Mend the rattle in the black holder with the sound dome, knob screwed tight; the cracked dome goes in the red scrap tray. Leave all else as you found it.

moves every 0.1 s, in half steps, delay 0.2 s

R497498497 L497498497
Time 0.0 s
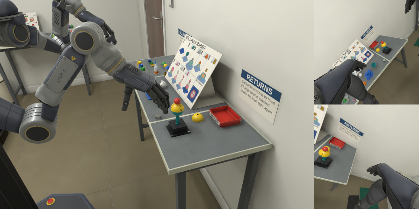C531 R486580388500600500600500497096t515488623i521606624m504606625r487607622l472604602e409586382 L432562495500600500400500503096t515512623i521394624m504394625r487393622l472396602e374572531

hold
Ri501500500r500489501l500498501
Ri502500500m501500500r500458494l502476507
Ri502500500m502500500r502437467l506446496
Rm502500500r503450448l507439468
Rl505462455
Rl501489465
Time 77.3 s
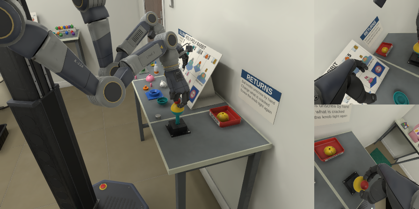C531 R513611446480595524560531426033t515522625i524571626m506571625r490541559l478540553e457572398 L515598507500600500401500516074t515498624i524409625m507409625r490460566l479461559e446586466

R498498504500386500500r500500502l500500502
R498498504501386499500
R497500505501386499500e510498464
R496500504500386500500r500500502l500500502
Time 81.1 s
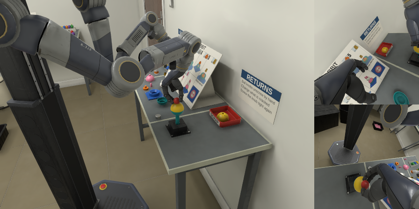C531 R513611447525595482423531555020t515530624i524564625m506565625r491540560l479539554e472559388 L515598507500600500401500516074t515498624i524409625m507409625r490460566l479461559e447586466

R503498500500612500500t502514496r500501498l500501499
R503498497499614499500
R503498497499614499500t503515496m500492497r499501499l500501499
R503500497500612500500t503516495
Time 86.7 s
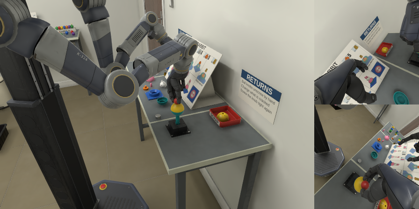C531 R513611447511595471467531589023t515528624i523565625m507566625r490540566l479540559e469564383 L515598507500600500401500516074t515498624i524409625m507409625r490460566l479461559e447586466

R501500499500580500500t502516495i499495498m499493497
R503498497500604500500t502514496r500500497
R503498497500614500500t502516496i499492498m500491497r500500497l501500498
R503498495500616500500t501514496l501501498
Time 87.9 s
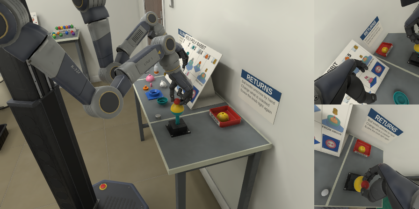C531 R513611446469595503595531492019t515530624i524563625m506565625r490541558l479541552e456575388 L515598507500600500401500516074t515498624i524409625m507409625r490460566l479461559e447586466

R493498495500616500500t501516495i498493498r499501499
R492498497500616500500i499493498r500502499
R492498497500616500500t502518494i499492497m500490496
R490498498500612500500t502516495i499493498m500491497
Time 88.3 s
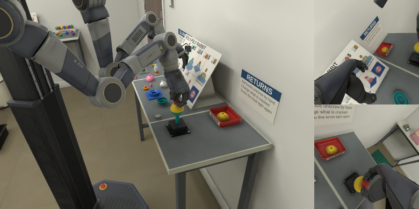C531 R513611446485595527547531417019t515530624i523563625m506565625r490542556l478542551e457571398 L515598507500600500401500516074t515498624i524409625m507409625r490460566l479461559e446586466

R492498500500590500500t502513497i499494499m500493498
R494498500500562500500i499494498
R496500498500532500500m500492497
hold
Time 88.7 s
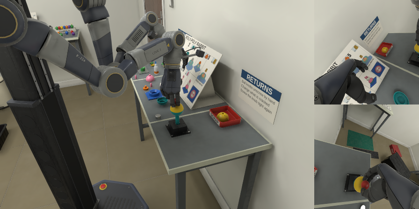C531 R513611446507595530480531407019t515530624i524563625m506565625r490543556l478542551e457567407 L515598507500600500401500516074t515498624i524409625m507409625r490460566l479461559e446586466

R497498497500502500500
Rt503515496
Rt502512497i499495499m499494498
R497498500500498500500t501504499i500498499m500498499
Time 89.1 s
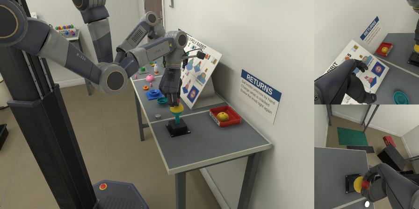C531 R513611446513595528461531413019t515529624i524563625m507565625r490543556l478542551e458566408 L515598507500600500401500516074t515498624i524409625m507409625r490460566l479461559e446586466

R497498500500492500500t500499500i500501500m500501500
R499500499500476500500t500498500i500502500m500502500
R502500496500454500500t500497500i500503500m500503500
R502498496501428499500t500496500i500504500m500504500
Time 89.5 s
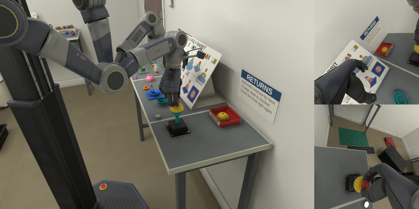C531 R513611446511595528465531411022t515528624i524564625m506566625r490543556l478542551e458566408 L515598507500600500401500516074t515498624i524409625m507409625r490460566l479461559e446586466

R503498497501408499500t500495500i500505500m500504500r500498504l501498503e499520460
R503498500500398500500l500499503
R503500500500396500500r500498507l501498505
R501500501500396500500i500501500r500500504l500499503
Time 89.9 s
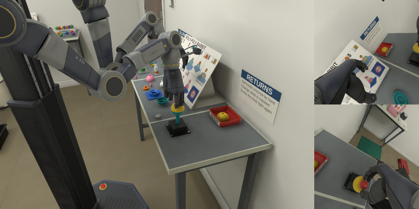C531 R513611446494595530519531407031t515523624i524569625m506570625r490542558l479541553e457569403 L515598507500600500401500516074t515498624i524409625m507409625r490460566l479461559e446586466

R501498504500396500500r500500504
R501498504500396500500r500500502l500500502
R500500503500396500500r500500502e501508456
R499498501500396500500r500500502
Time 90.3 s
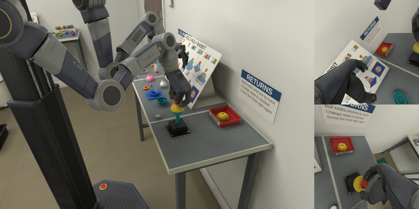C531 R513611446474595517579531447034t515522624i524571625m506571625r490541564l478540556e456573394 L515598507500600500401500516074t515498624i524409625m507409625r490460566l479461559e446586466

R497498503500400500500l500500502
R497500503501420499500r500499501
R497500503501446499500
R497498500500472500500
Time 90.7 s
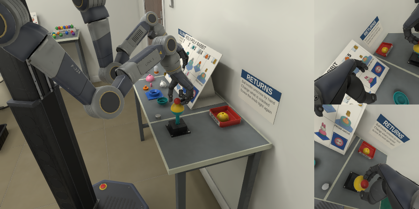C531 R513611446469595495594531515034t515522624i524571625m506571625r490541566l478540559e457574386 L515598507500600500401500516074t515498624i524409625m507409625r490460566l479461559e446586466

R499498499500490500500l501499500
hold
hold
R497498497500504500500t500504500i500497500m500496500
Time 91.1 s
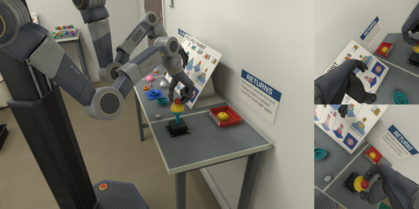C531 R513611447471595489589531533034t515522624i524571625m506571625r490540566l478539560e457574384 L515598507500600500401500516074t515498624i524409625m507409625r490460566l479461559e446586466

Rt500512500i500489500m500488500
R497500500500504500500t500512500m500488500
R497500500500506500500t500503499i500497500m500499499
R497500497500506500500t502513496i499498498m500497497r500501499l500501499
R497500497500504500500t503525490i498492496m499491494r500500497l500500497
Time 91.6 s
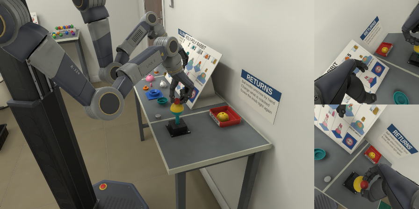C531 R513611447471595490590531531021t514528625i524565625m506564626r490540566l479539559e457574384 L515598507500600500401500516074t515498624i524409625m507409625r490460566l479461559e446586466

R499498499500504500500t504532487i497486495m499485494
R497498500500508500500t504529488i497485495m499486494r500500497l501500497
R497498497500522500500t504529488i498483495m500484494r500500497
R497498497501540499500r500500497l501501498
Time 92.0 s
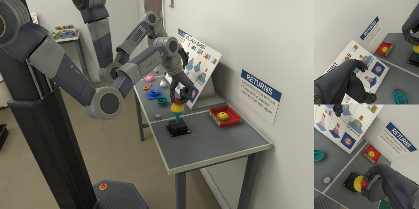C531 R513612447470595491591531527018t515531623i524565625m506564625r490540564l479539557e457574384 L515598507500600500401500516074t515498624i524409625m507409625r490460566l479461559e446586466

R496498496500558500500r500500497l500500498
R497498494500572500500
R497500494500578500500t506530487r500501497l500500498
R495500494500580500500
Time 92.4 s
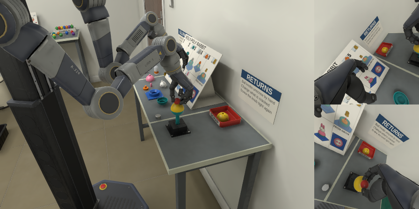C531 R513611446469595500595531501018t513531624i525564625m507564625r490540560l479540554e456574387 L515598507500600500401500516074t515498624i524409625m507409625r490460566l479461559e446586466

R495498494499580501500
R495498494499578501500t511530487i496486495m498483492r499501499l500501499e510486529
R493500493500578500500e510486526
R492498494500576500500t515530488l500501499
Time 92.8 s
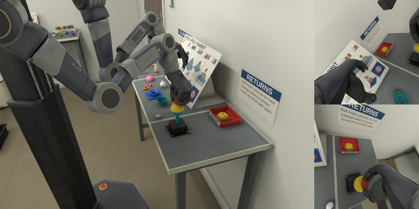C531 R513611446474595517580531448017t508532623i525562625m508565625r491541558l479540552e456573393 L515598507500600500401500516074t515498624i524409625m507409625r490460566l479461559e446586466

R492498494500570500500t515530487r500501499l500501499
R493498495500564500500
R493498495500556503500t516531487r500501499
R495498497500550500500i497484494m499487494r500501499
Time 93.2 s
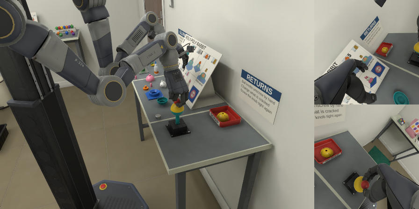C531 R513612446488595528541531414017t508531623i524562625m507564625r490542557l478541551e457571398 L515598507500600500401500516074t515498624i524409625m507409625r490460566l479461559e446586466

R497498497500540500500
R499498499500532500500t517530487i496483493m500489495
hold
R499500499501506501500
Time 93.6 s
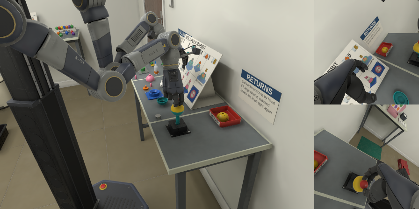C531 R513612446498595531508531405014t509532623i526564625m505560624r490543556l478542551e457569403 L515598507500600500401500516074t515498624i524409625m507409625r490460566l479461559e446586466

Rt515527488i495479492m500496499
R500500497
Ri496478491m500500501
Rt512524489i499479492m500497498
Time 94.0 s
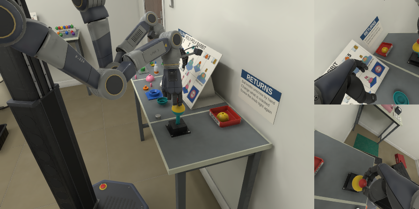C531 R512611446500595531500531405010t513535623i524566625m506554621r490543556l478542551e457568404 L515598507500600500401500516074t515498624i524409625m507409625r490460566l479461559e446586466

Rt508516494i499486496m500498499
Rt502504499i499497500m500499500
Rt500499500i499501500m500503501
Rt500498500i499502500m500504501
Rt501497500i499503500m500506501
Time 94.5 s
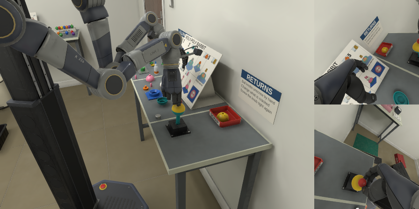C531 R512611446500595531499531405009t514535623i522567626m506551620r490543556l478542551e457568404 L515598507500600500401500516074t515498624i524409625m507409625r490460566l479461559e446586466

Rt502494500i500505500m500510502r500500501l500500501
Rt502490501i501507500m501519504r500499504l500499504
Ri502504500m501521505r500497505l500499503
Ri502499500r500498506l501498505
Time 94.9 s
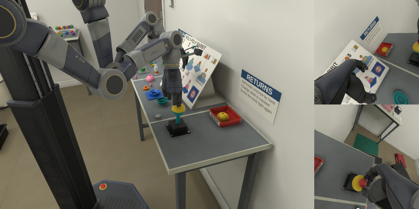C531 R513611446500595531499531405014t513532623i521570626m506553620r490543556l478542551e457568404 L515598507500600500401500516074t515498624i524409625m507409625r490460566l479461559e446586466

Ri501496500m500503502r500499503l500500503
R497498500500494500500r500500502l500500503
R497498500500476500500i500499500m500497500r500500502l500500502
R501498499501452499500
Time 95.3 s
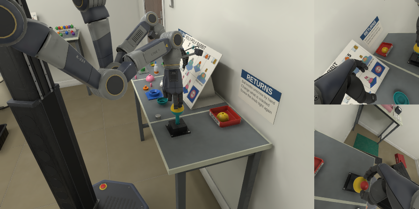C531 R513612446500595531499531405036t515523624i524572626m507574625r490540562l478540556e457568404 L515598507500600500401500516074t515498624i524409625m507409625r490460566l479461559e446586466

R501500499501428499500r500500502
R503500500500410500500r500500502l501500501
R501500501499404499500
R501498501500410500500
